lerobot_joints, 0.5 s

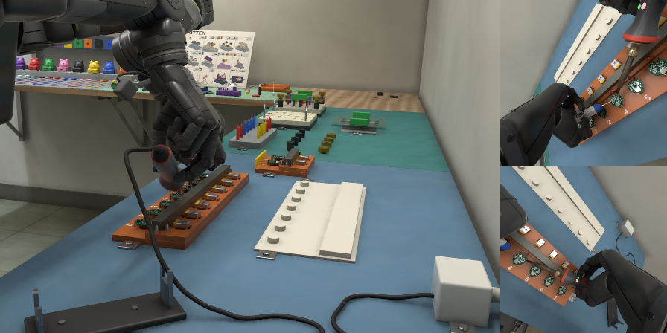R joints 108 21 -93 104 78 -92 76, 462 -39 876, -31 -17 -93, 94 4 -32, 18, tips 14 28 124, 24 60 126, 5 61 125, -10 43 56, -22 42 51. L joints 112 34 -110 126 62 -91 88, 433 149 829, -13 31 -94, -99 -2 13, 5, tips 17 -31 107, 19 -58 108, 7 -44 68, -10 -41 61, -21 -40 54. Torso joints 186. Base. Camera 726 -719 1066, -22 94 -25, 97 23 3
{"right_j1.pos": 107.5, "right_j2.pos": 21.0, "right_j3.pos": -93.1, "right_j4.pos": 103.9, "right_j5.pos": 78.3, "right_j6.pos": -92.1, "right_j7.pos": 75.9, "right_grip.pos": 19, "right_thumb_x.pos": 14.2, "right_thumb_y.pos": 27.6, "right_thumb_z.pos": 123.8, "right_index_x.pos": 23.8, "right_index_y.pos": 60.1, "right_index_z.pos": 125.6, "right_middle_x.pos": 5.1, "right_middle_y.pos": 60.9, "right_middle_z.pos": 125.2, "right_ring_x.pos": -9.8, "right_ring_y.pos": 43.1, "right_ring_z.pos": 56.2, "right_little_x.pos": -21.7, "right_little_y.pos": 41.7, "right_little_z.pos": 51.3, "left_j1.pos": 112.2, "left_j2.pos": 34.4, "left_j3.pos": -109.6, "left_j4.pos": 125.8, "left_j5.pos": 62.3, "left_j6.pos": -90.6, "left_j7.pos": 87.5, "left_grip.pos": 6, "left_thumb_x.pos": 16.7, "left_thumb_y.pos": -30.6, "left_thumb_z.pos": 106.6, "left_index_x.pos": 18.7, "left_index_y.pos": -58.1, "left_index_z.pos": 108.4, "left_middle_x.pos": 6.5, "left_middle_y.pos": -44.0, "left_middle_z.pos": 68.2, "left_ring_x.pos": -10.0, "left_ring_y.pos": -41.3, "left_ring_z.pos": 60.6, "left_little_x.pos": -21.2, "left_little_y.pos": -40.2, "left_little_z.pos": 54.4, "t1.pos": 186.4, "forward.pos": 0.0, "left.pos": 0.0, "turn_left.pos": 0.0}

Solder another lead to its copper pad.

{"right_j1.pos": 107.5, "right_j2.pos": 21.4, "right_j3.pos": -93.1, "right_j4.pos": 104.2, "right_j5.pos": 78.3, "right_j6.pos": -92.1, "right_j7.pos": 75.7, "right_grip.pos": 3, "right_thumb_x.pos": 15.1, "right_thumb_y.pos": 51.6, "right_thumb_z.pos": 115.8, "right_index_x.pos": 21.6, "right_index_y.pos": 46.5, "right_index_z.pos": 120.6, "right_middle_x.pos": 5.0, "right_middle_y.pos": 49.3, "right_middle_z.pos": 120.1, "right_ring_x.pos": -9.9, "right_ring_y.pos": 43.3, "right_ring_z.pos": 56.0, "right_little_x.pos": -21.0, "right_little_y.pos": 40.8, "right_little_z.pos": 52.1, "left_j1.pos": 112.0, "left_j2.pos": 33.9, "left_j3.pos": -109.5, "left_j4.pos": 125.7, "left_j5.pos": 62.3, "left_j6.pos": -90.8, "left_j7.pos": 87.9, "left_grip.pos": 3, "left_thumb_x.pos": 16.2, "left_thumb_y.pos": -31.5, "left_thumb_z.pos": 105.9, "left_index_x.pos": 19.2, "left_index_y.pos": -55.0, "left_index_z.pos": 106.9, "left_middle_x.pos": 6.5, "left_middle_y.pos": -44.1, "left_middle_z.pos": 67.9, "left_ring_x.pos": -10.1, "left_ring_y.pos": -41.1, "left_ring_z.pos": 60.2, "left_little_x.pos": -20.7, "left_little_y.pos": -40.3, "left_little_z.pos": 54.4, "t1.pos": 186.4, "forward.pos": 0.0, "left.pos": 0.1, "turn_left.pos": 0.0}
